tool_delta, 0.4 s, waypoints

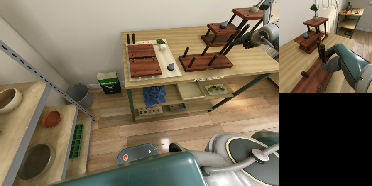R 525 325 527, -22 79 57, 93 -1 38, 12, tips 15 32 124, 23 59 126, 6 60 125, -10 43 56, -22 42 51. Base. Camera 1302, 0 85 53, 100 0 0

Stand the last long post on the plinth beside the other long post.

R453550499495499504488t500507498i499496499m500495498r500500500l500500500
